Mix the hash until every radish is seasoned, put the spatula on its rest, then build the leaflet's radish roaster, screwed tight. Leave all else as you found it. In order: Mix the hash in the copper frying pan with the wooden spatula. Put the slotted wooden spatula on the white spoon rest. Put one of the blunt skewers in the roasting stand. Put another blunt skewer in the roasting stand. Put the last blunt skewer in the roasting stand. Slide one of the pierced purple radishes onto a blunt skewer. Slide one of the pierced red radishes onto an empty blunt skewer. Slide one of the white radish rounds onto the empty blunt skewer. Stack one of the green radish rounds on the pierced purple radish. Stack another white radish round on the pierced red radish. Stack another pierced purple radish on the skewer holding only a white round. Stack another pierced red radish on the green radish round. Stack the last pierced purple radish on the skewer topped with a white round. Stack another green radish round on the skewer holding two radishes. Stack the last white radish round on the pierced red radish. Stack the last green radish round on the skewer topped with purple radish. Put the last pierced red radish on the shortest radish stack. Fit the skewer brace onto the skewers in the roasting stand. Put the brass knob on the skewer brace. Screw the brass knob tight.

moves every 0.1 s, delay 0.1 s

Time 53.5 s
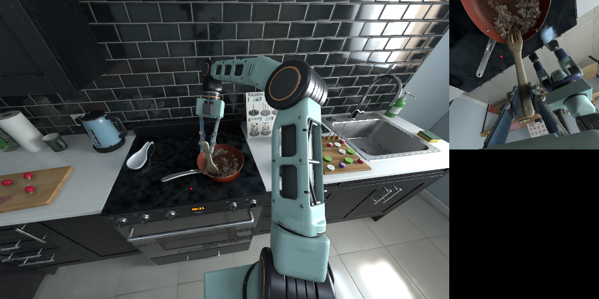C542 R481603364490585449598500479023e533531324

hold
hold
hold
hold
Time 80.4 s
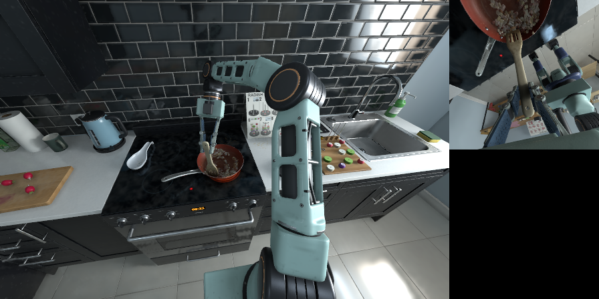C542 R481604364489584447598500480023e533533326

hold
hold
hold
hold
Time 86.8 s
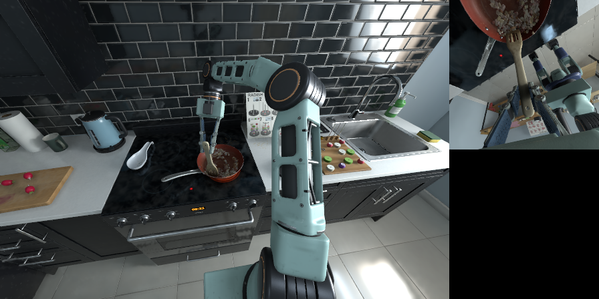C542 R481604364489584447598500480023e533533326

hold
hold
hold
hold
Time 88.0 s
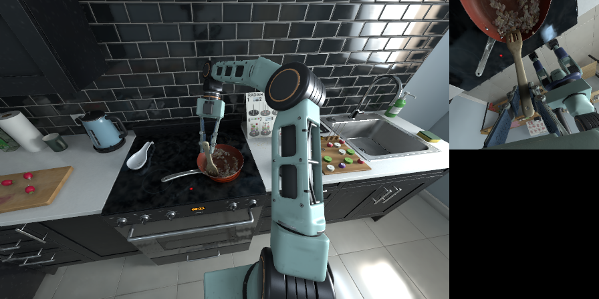C542 R481604364489584447598500480023e533533326

hold
hold
hold
hold
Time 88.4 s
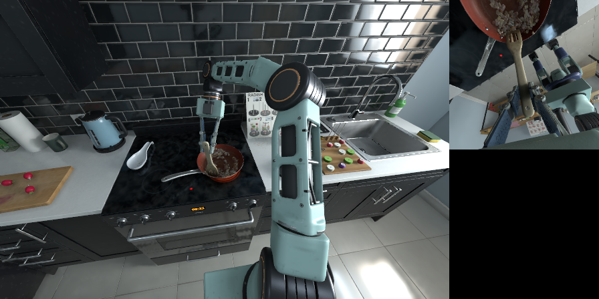C542 R481604364489584447598500480023e533533326

hold
hold
hold
hold
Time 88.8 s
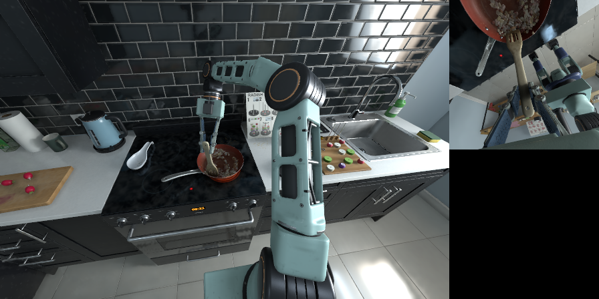C542 R481604364489584447598500480023e533533326

hold
hold
hold
hold
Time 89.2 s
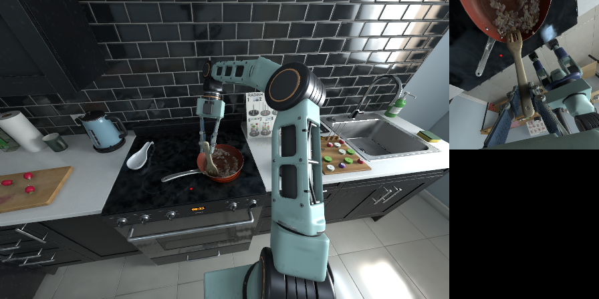C542 R481604364489584447598500480023e533533326

hold
hold
hold
hold
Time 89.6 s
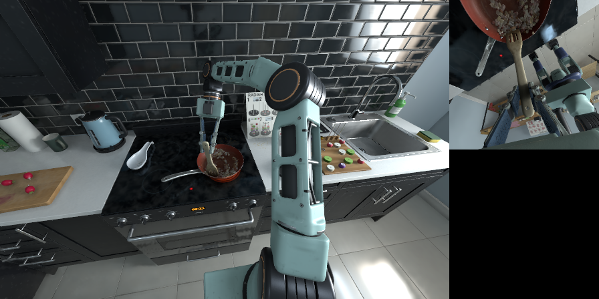C542 R481604364489584447598500480023e533533326

hold
hold
hold
hold
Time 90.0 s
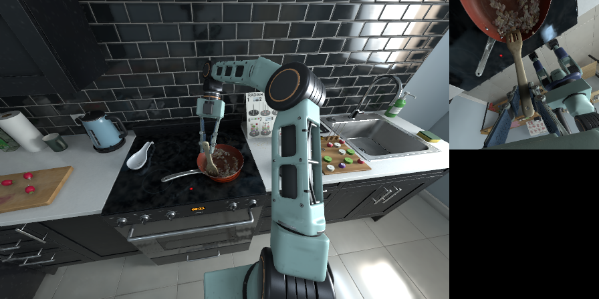C542 R481604364489584447598500480023e533533326

hold
hold
hold
hold
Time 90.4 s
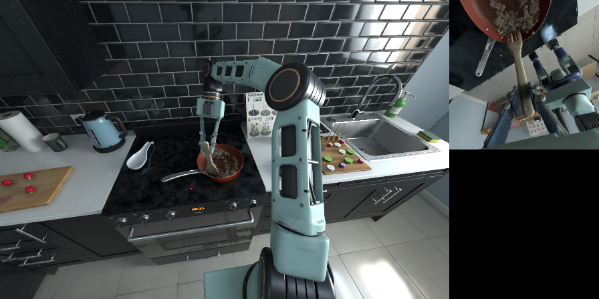C542 R481604364489584447598500480023e533533326

hold
hold
hold
hold
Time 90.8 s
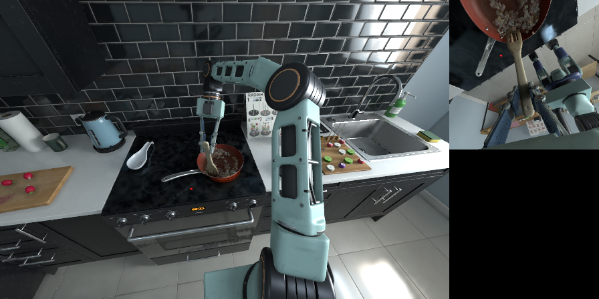C542 R481604364489584447598500480023e533533326

hold
hold
hold
hold
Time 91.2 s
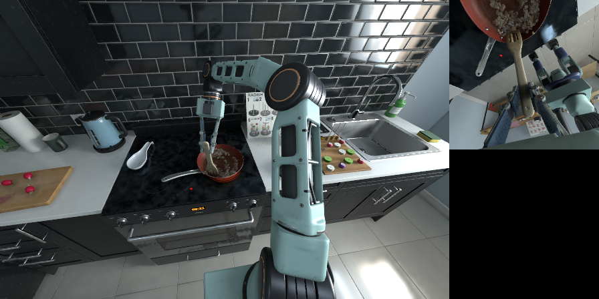C542 R481604364489584447598500480023e533533326

hold
hold
hold
hold
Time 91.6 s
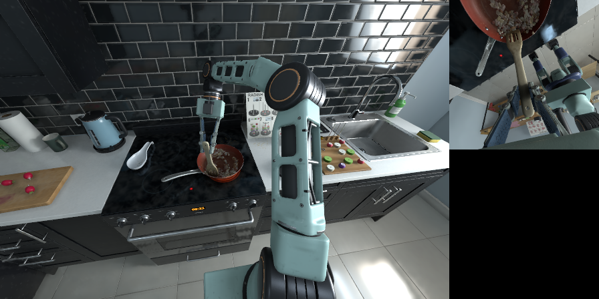C542 R481604364489584447598500480023e533533326

hold
hold
hold
hold
hold
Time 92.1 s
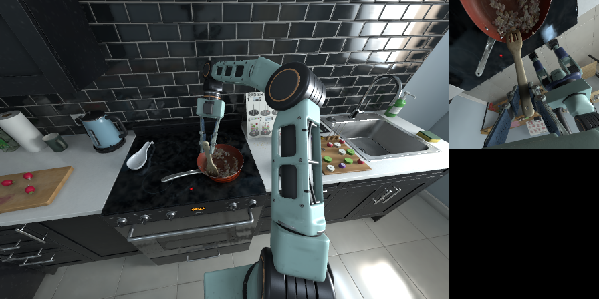C542 R481604364489584447598500480023e533533326

hold
hold
hold
hold
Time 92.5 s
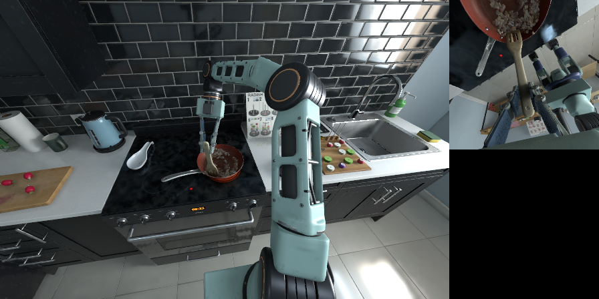C542 R481604364489584447598500480023e533533326

hold
hold
hold
hold
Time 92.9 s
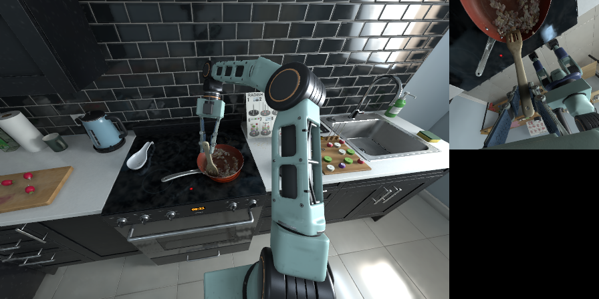C542 R481604364489584447598500480023e533533326

hold
hold
hold
hold
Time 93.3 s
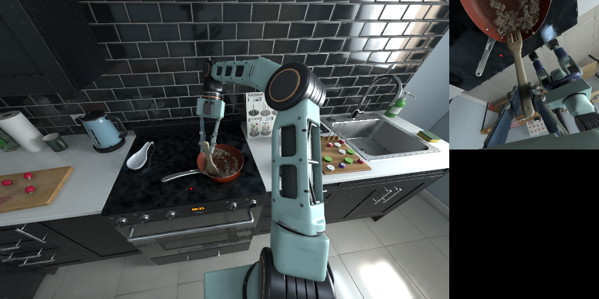C542 R481604364489584447598500480023e533533326

hold
hold
hold
hold
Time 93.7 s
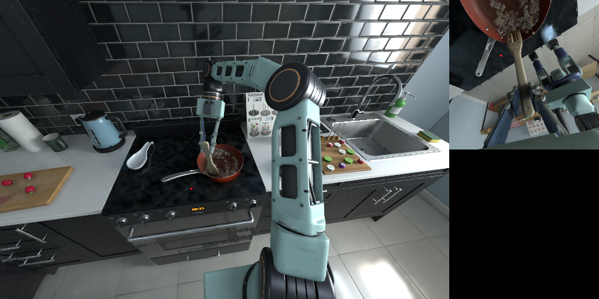C542 R481604364489584447598500480023e533533326

hold
hold
hold
hold
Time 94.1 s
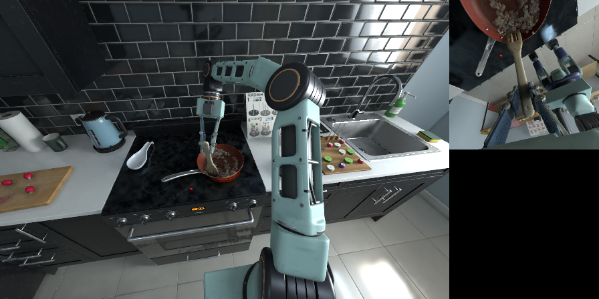C542 R481604364489584447598500480023e533533326

hold
hold
hold
hold
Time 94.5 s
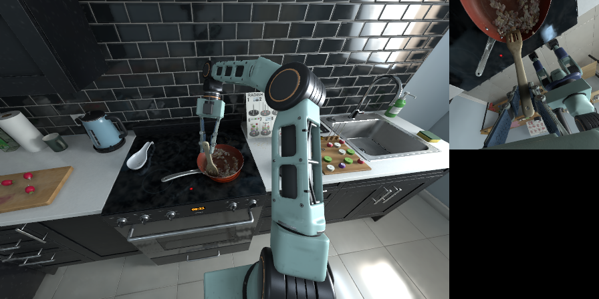C542 R481604364489584447598500480023e533533326

hold
hold
hold
hold
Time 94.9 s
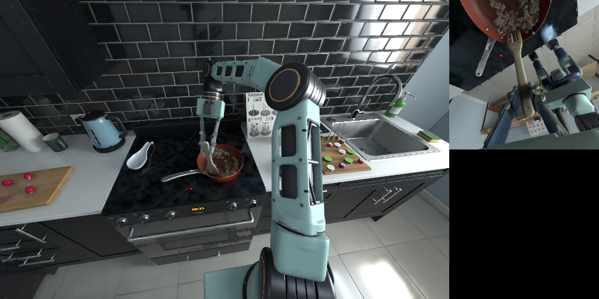C542 R481604364489584447598500480023e533533326

hold
hold
hold
hold
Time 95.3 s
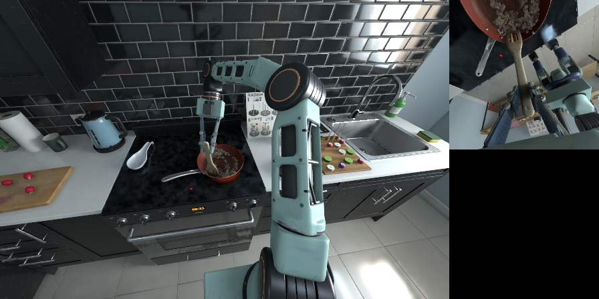C542 R481604364489584447598500480023e533533326

hold
hold
hold
hold
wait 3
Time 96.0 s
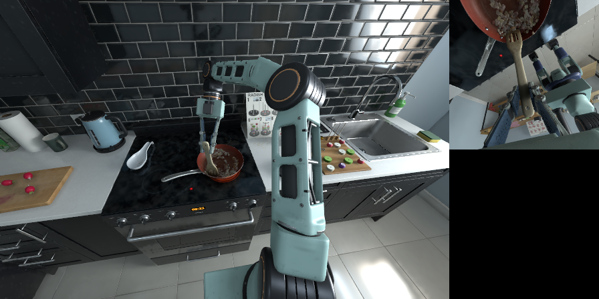C542 R481604364489584447598500480023e533533326

hold
hold
hold
hold
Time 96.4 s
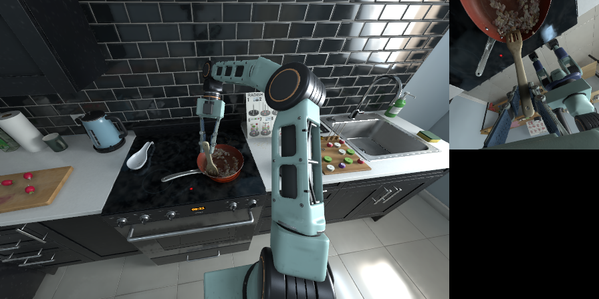C542 R481604364489584447598500480023e533533326

hold
hold
hold
hold
